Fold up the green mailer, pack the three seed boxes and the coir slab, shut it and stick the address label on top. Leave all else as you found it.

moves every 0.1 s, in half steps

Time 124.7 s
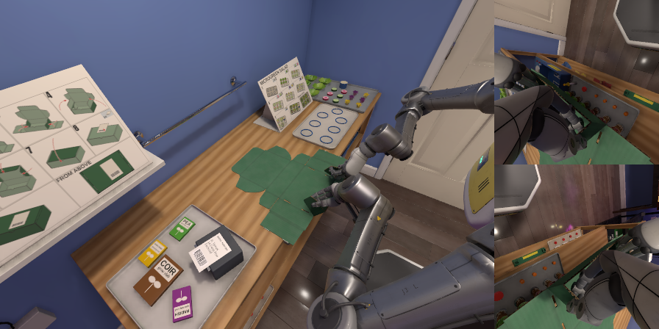C543 R584674420459572556461542418000t517543634i523557635m507557634r489553630e675626471 L554674379434572520435458437000t517458634i526444635m506444634r489447630e538635274

R482504496492458458500t503539479r500498499 L501502518464544481500t504460478m499508496r500502499
R483504498492458461500t503539479r500497499 L498504517467546482500t504460479r500501500
R485504497489458465500t503539479 L499504514470546480500t505460478m500507497
R489506497487458468500t503539478 L501506511475544480500t504461478
R489504497485458469500t503538479 L502506512476544479500t504461478i495520489r500503498
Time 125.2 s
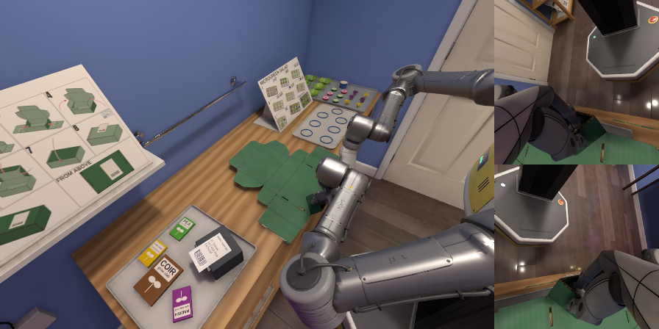C543 R580676418465587535508541409000t518544633i523557635m507556634r489554631e658605478 L554676382455587522411460479000t517456634i526443635m507444634r489446630e524615287

R491504496489468476500t503538479 L501504511481534483500t504462479i494521489r500504498
R494502497495484487500t503537479i497479489r500495498 L502500508491518492500t504462479
R501500497499508503500t503537479m499493497 L501500502503494501500t504463479r500503499
R506498499505532518500t503537480 L502498495515470510500t504463479
R512498500509548527500t502537479 L503496489523452517500t504463479
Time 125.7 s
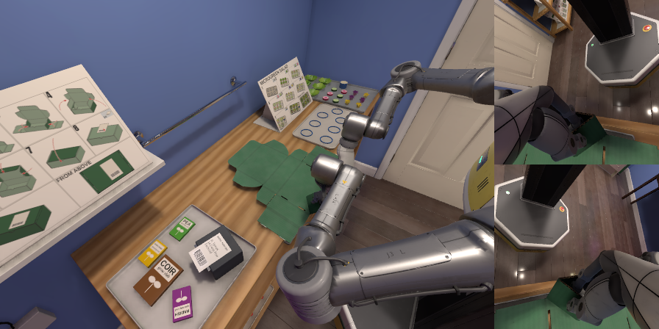C543 R580675418465587535505539408000t517544633i526557635m507556634r489555631e656602479 L554675382456587522411461477000t518456633i526443635m507444634r489445630e523612288

R514498501509554532500t503537479i495480489 L501496486527446519500t504462479r500504498
R515498503509556532500t503538479i495481490 L500498484527444519500t504462479
R515498503509556532500t503538479m499493497r500494497 L500498484527444519500t504462479
R517500502507552533500t503538479 L502498483530446517500t504462479e567590460
R521500500502548536500t503538479 L504500479533452513500t504462479e576588452
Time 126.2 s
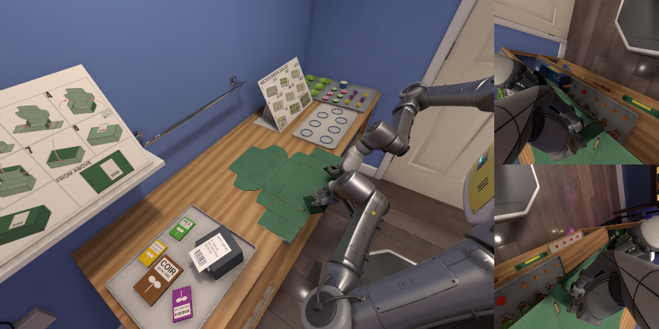C543 R583674421464574557453538421000t517543634i524557635m507556634r488554631e671622473 L553673378435574517439462430000t517457634i526443635m507444634r489445630e535631276

R522502499498546538500t503538479 L506500478536456511500t504461479e580580447
R522502499497544539500t503538479 L505500476536456511500t504461478
R523500501498544538500t503539479 L505500476537456509500t504461478
R523500501498544538500t503539479 L506500478537456509500t505461478
R519500501498538533500t501521492i498490496m500496499r500497499 L505500481531462510500t502479491i497511495m499505498r500502499
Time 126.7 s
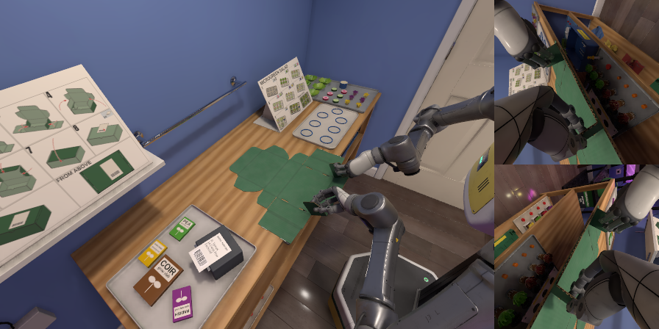C543 R589673422464565568418513444000t517543634i524557635m507558635r488555631e690641460 L554673373424564513472487405000t517458634i526444635m507442635r489444630e557649263

R513502499499526523500t500501500i500499500m500499500r500499500 L504500486520474507500t500499500i500501500m500501500r500501500
R509502500501518513500t500500499i500501500r500500499 L501500490512484505500t500499500i500499500m500500499r500500499
R507502501500514509500t500500499m500500499r500500499 L501500493511488503500t500499500i500499500m500499500r500499500
R507502501499512510500t500501499i500500499m500501499r500501500 L503502494510488501500t500499499i500499500
R506500499499512510500t500501500i500501500m500502500r500502500 L503500494510488501500i500499500m500499500r500498500
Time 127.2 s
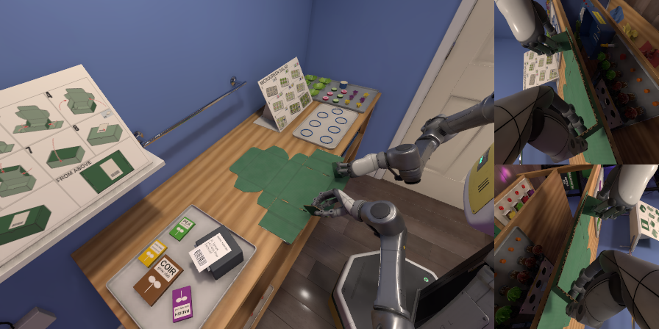C543 R591673422466562571411502455003t517539634i524559635m507559634r488556631e697648452 L554673371422561510485498401004t517461634i526441636m507441635r489443630e568655259

R506500499498508508500t500497500i500505500m500505500r500506500 L503500494507492501500t500503499i500495500m500495500r500495500
Rt499493500i500510500m500509501r500509500 Lt499507499i500490499m500490500r500490501
Rt498489500i500513500m500511501r500510500 L501498497501498502500t498511499i499487499m500488500r500489501
Rt498489500i500511501m500511501r500511500 L500498500t498511500i499488500m499489500r500489500
R502498499t499493500r500511501 Lt499506501r500491500
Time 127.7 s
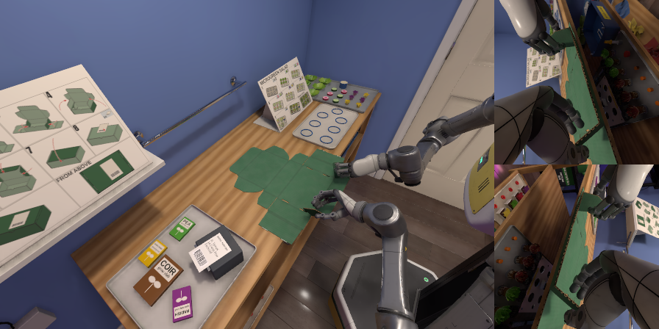C543 R592674422466561571409499458029t515528634i524574635m507572635r488569630e698650450 L554673370421561510488500401029t515472633i525427635m507427635r489429631e571656258

R503496498 L502498499
R510482481 L521484497
R520464459 L546464492
R527454443m500501500 L561452490
R528452440 L564452491e526522526
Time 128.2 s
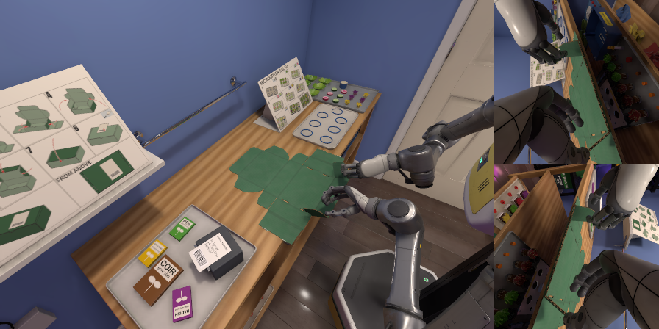C543 R596666414466561571409499457033t515526634i524575636m507575636r488575631e697653446 L563666369421561510488501401032t515473634i525425635m506425635r489425631e574659260

R518466460 L543468494e517516522
L517486497
hold
L502498499
R500498500500502500500i500501500r500501500 L502498499502500499500t500501500m500499501r500499500
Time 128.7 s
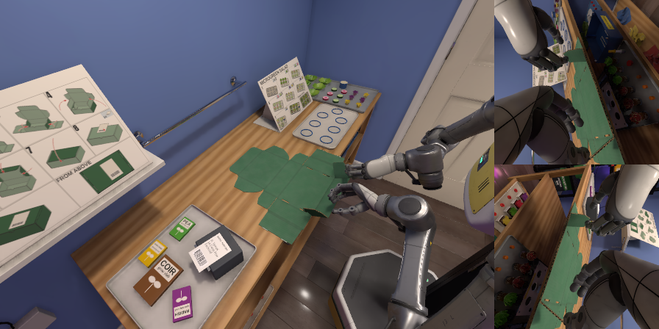C543 R597664410466561571409500458033t515526634i524575636m507575636r488575631e695656442 L567663368421561510488501401032t515473634i525425635m506425635r489425631e577661263

R490490506489512501500t499496500i500504500m500504500r500505500 L487498494507506492500t500503500i499498501m500497501r500497500
R476480514477524504500t499493500i500508500m500508500r500508500e462516482 L466498485514512480500i499498500m500497500
R465472520470532503500t498491500i500509500m500510500r500510500 L453498478516514472500
R463472523469532502500 L450498478518514471500
R465476520467532503500 L452496477518516471500
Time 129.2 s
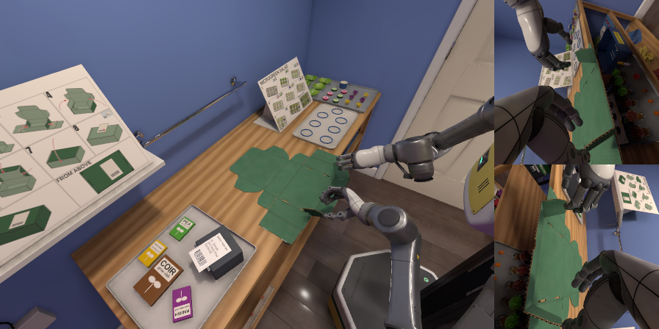C543 R590659415481576562402491481052t513517634i524585636m507585636r488586632e686660437 L558664365436572525480516403037t514476634i524423635m506422635r489422631e568649248

R466480517468534504500 L456494475520516470500
R467482514468534504500 L455492473521516472500
R465484515467534503500 L455494473519516473500
R463490512467534503500 L454496471518516471500
R463498507470534503500 L454498468518514471500
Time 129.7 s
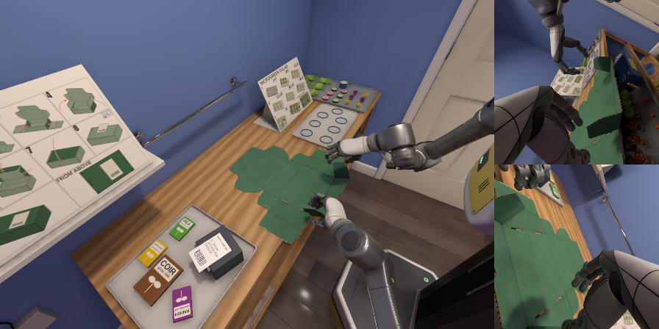C543 R582657418494590542401488511053t513516634i524585636m507586636r488587632e672664426 L548663360458580544473535410038t514476634i524423635m506422635r489422631e561627229

R465500506470534503500 L455498466519514473500
R465500506468532504500e452504460 L455498466519514473500
R461498504468532504500e451494482 L452496465519516473500
R459498500468534504500e447484505 L450490461518516471500
R459498500468534504500e450480517 L449488460518514471500
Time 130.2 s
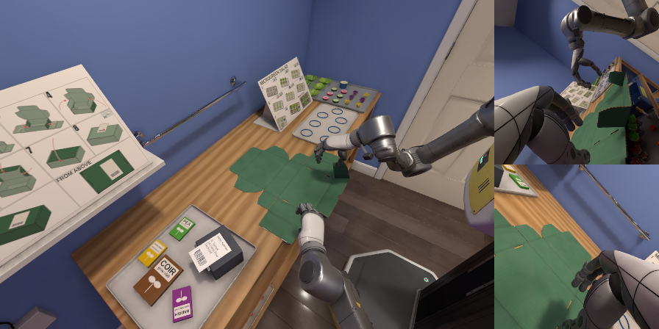C543 R572658417500599515410493543053t513516634i524585636m507586636r488587632e659664419 L536662351486578561474556422038t514476634i524423635m506422635r489422631e556609222

R461500499470532503500e456480520 L451488459517514474500
R475522500479522503500e487486526 L464506470514522488500
R491550500e523498519 L481526483507534505500
R503570501e542512506 L493542492503540514500
R504576500e545514495 L497546495501540518500
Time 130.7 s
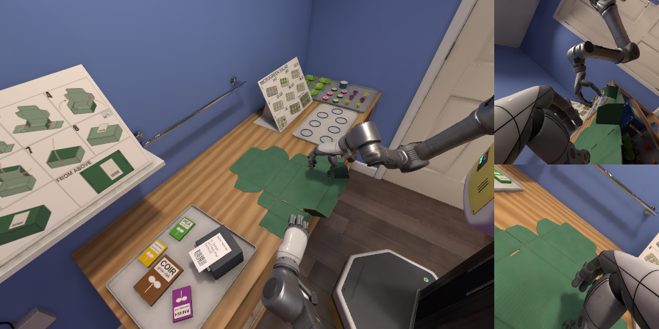C543 R566669417500600500418500557053t513516634i524585636m507586636r488587632e658663423 L528667344508572569458565437038t514476634i524423635m506422635r489422631e546602228

R503576501 L497546495501540518500
R503574501 L495546496501540518500
R504558500 L499554503501528513500
R503536501 L503560510499514507500
R504524500 L507566512
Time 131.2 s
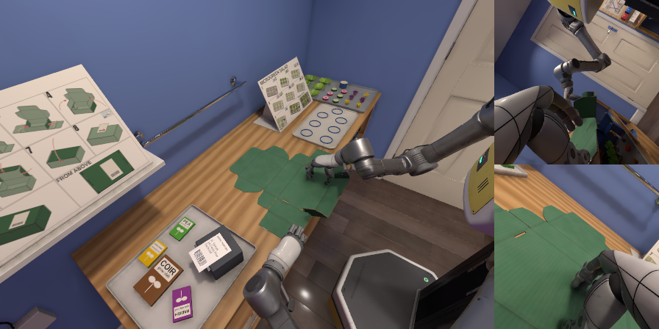C543 R566684417500600500418500557053t513516634i524585636m507586636r488587632e666665421 L527680344516572568438561451038t514476634i524423635m506422635r489422631e540609240

R503520501 L504564511
R502514499 L505544509
hold
Ri501501500m499500500
hold
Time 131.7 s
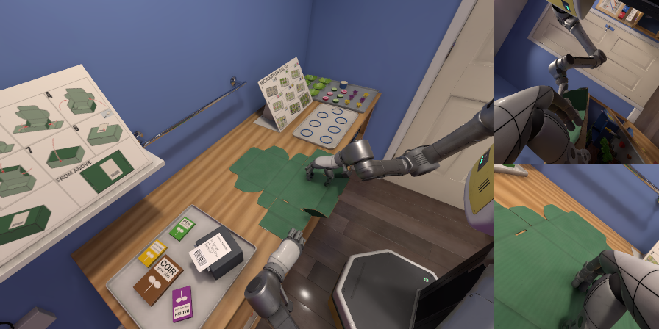C543 R566685417499600500418499557053t513516634i524585636m507585635r488587632e667666421 L528688345516572568438560450038t514476634i524423635m506422635r489422631e540616244

hold
Ri500501499
Ri500502499m500501500
hold
Ri500500501
Ri500499501
Rt500501500
hold
L502498503
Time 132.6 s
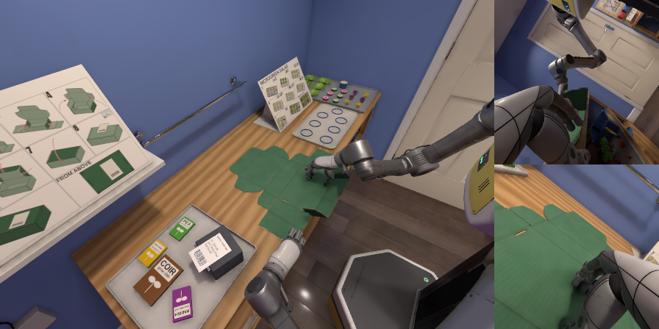C543 R566685417499600500418500557055t513515634i525586636m506586635r488587632e667666421 L528688345516572567438560450038t514476634i524423635m506422635r489422631e540616244

Rm501501501 Le481478511
Ri500499500 L503498501e467458519
L502498499500500500500e463450523
Ri500498500 Le463452528
Le465454531
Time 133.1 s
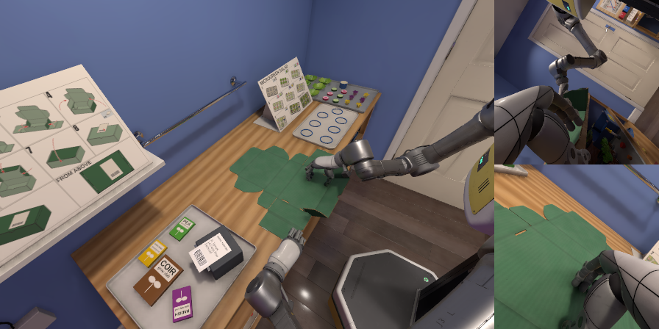C543 R566685417499600500418499557054t513515634i525586636m507586635r488587632e667666421 L528688346516572568438561451038t514476634i524423635m506422635r489422631e533607248

Rt500502500 Le465454536
Ri500499499 Le467456539
Le467458544
Le470460545
Ri500501501 Le470462552
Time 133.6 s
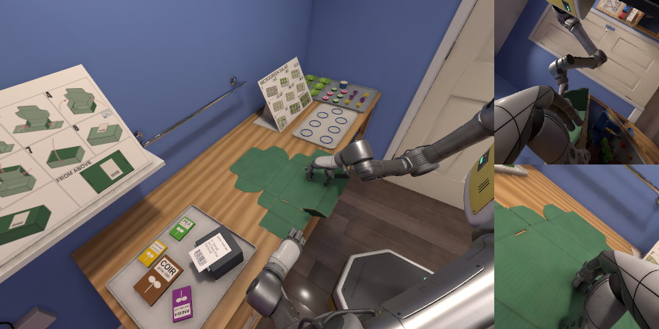C543 R566685417499600500418499557054t513516634i525585635m507586635r488587632e667666421 L528688345516572568438561451038t514476634i524423635m506422635r489422631e525596258

Le472462555
Rt500502501 Le473464561
Le474468568
Le477466573
Rt500502500 L500498500e484476557
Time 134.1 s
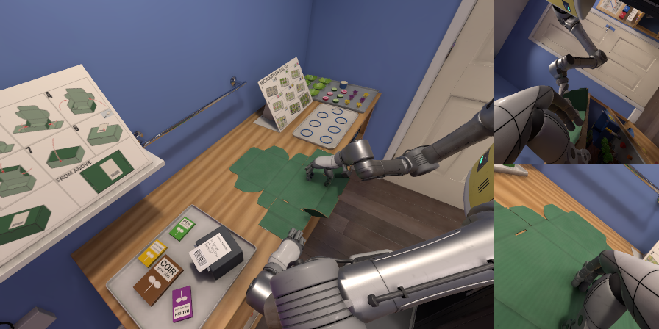C543 R566685417500600500418500557054t513516635i525585636m507586635r488587632e667666421 L528688345516572568438561451038t514476634i524423635m506422635r489422631e518586273

Ri500500499 Le493488529
Ri500501499m500501500
L503500501
hold
L503498505
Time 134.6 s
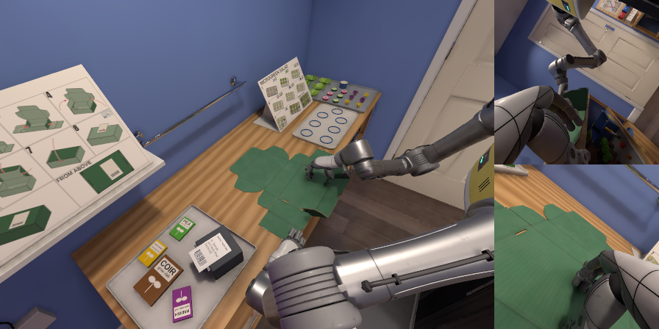C543 R566685417500600500418500557054t513516634i525586635m507586635r488587632e667665421 L528688345516572568438560451038t514476634i524423635m506422635r489422631e517585277

Ri500500501m500500501 L510498513e502506495
L518498524e504512486
Rt500502499 L523498528e505516484
Ri500499500 L521492529e505510481
L517472522492498498500e505488472
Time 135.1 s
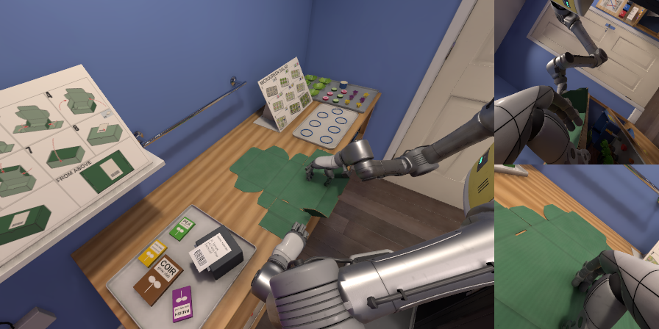C543 R566685417499600500418499557054t513515634i525586636m506586635r488587632e667666421 L532687352516572567438560450038t514476634i524423635m506422635r489422631e518587274

L509448516486496496500e507464459
R504508500 L499440519484496495500e505460468
Rt501503500 L492446527482496496500e502466483
L489452534482498496500e500468496
L487452537484498495500e498474504
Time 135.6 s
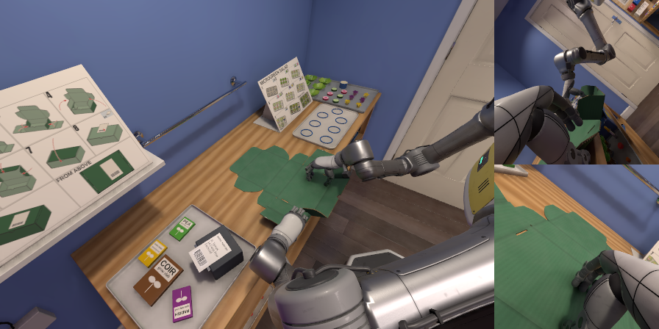C543 R566685417499600500418499557054t513516633i525585636m506586635r488587632e667666421 L531674357517582555442553439038t514477634i524423635m506422635r489422631e519577267

L485456546483498494500e493476520
Rt500502501 L477458557481498495500t500498499
L474458563479498496500
L475460565480498497500e488470553
Rm500499500 L478464566482498496500e490476556
